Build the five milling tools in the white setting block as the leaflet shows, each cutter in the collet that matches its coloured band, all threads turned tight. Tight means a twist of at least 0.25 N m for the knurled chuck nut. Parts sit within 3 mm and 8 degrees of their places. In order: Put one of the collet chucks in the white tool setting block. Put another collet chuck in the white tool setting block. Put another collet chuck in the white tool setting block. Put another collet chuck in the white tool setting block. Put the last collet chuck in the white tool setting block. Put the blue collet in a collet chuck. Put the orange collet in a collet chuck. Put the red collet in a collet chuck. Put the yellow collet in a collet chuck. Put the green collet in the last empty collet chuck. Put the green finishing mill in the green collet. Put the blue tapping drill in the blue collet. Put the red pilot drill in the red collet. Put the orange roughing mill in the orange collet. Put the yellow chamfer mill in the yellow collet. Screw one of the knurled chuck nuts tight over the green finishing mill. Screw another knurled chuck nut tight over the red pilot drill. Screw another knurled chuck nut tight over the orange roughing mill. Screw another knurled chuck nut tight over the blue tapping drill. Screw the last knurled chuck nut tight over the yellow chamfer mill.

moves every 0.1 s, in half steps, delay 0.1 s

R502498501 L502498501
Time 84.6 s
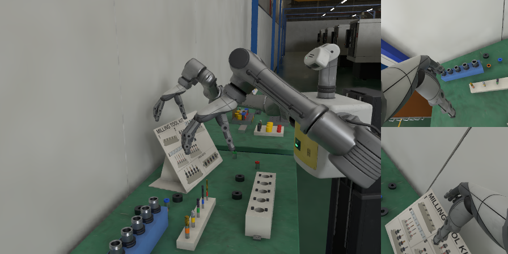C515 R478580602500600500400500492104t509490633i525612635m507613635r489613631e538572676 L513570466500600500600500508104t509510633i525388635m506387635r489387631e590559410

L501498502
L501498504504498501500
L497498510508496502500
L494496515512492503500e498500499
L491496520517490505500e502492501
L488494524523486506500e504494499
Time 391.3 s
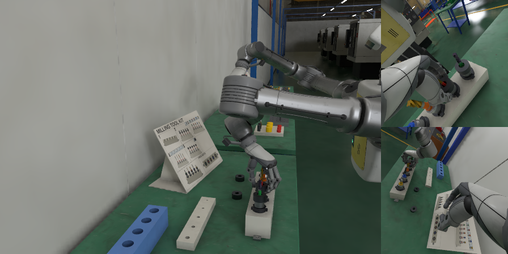C515 R554567633500600500435500424008t517534623i518568624m507547580r489543571e649549656 L560623515499600500409499542042t514478634i526420635m507420635r489454561e533534452

L503498497501394498500r500503507
L501498498502394499500r500501506e510480414
L501498496502394499500t500497500i500502500m500503500r500500505
L501498496502394501500t501496500i500504500m500504500e524450432
L503498497502442501500m500504500r500500502
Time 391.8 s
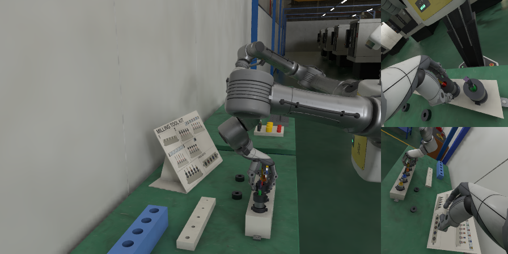C515 R554567633500600500435500424008t517534623i518568624m507547580r489543571e649549656 L560623515500600499414499450038t514477634i526422635m507422635r489456571e537526432

L502496499502526499500t500498500i500499500m500501500
L500498500502588499500t501486497i499505499m500506498r500500498e477554548
L500500500501610498500t502473493i498511498m500511496r500500497
L502498501500614500500t503469490i498513497m500514495r500500497e485530597
L504498499500614500500t502472491i499514497m500516495r500500497
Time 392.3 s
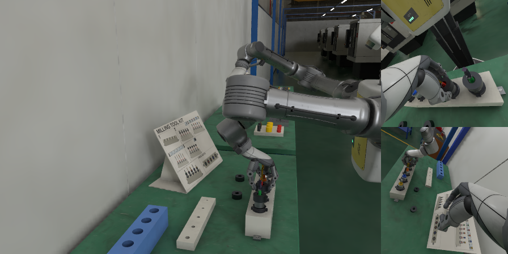C515 R553567633500600500435500424008t517534623i518568624m507547580r489543571e648549656 L560623515500600500401500511034t515474634i525424635m507423635r489456569e534534444

L504498499499614502500t502475492i499513497m500515495r500500497e498514595
L505498497499614502500t501477494i499511498m500513496r500500497e505502592
L503498497499614502500t501488497i499505499m500506498r500500499
L502498499498614501500t500499500i499499500m500499500r500500502e509498568
L502498499498564501500t500500499
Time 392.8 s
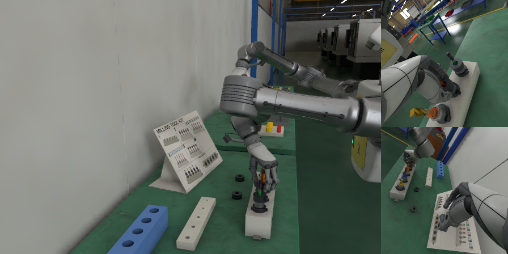C515 R554567633500600500435500424008t517534623i518568624m507547580r489543571e649549656 L560623515500600501459500591035t514475634i526424635m507423635r489456566e535535465

L503498497500478500500i500499500m500499500
L503498497500414500500t500500499i500499500e493506457
L501498496500390500500t500501500i500499500m500499500
L499500496500386500500i500498500m500498500e494498426
L501500496500386500500i500499500
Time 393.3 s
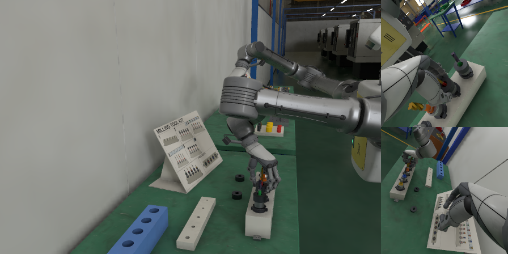C515 R554567633500600500435500424008t517534623i518568624m507547580r489543571e648549656 L560623515500600500413500549040t514477633i526421635m507421635r489456568e533535454

L501498496502386501500e503488408
L501498496502388501500t500501500r500500501
L501498496502388499500t500502501i500503500m500504500r500500504e517470411
L503498497502386499500t500498500i500501500m500502500
L503496497502436501500t501486498i499506499m500506498r500500501
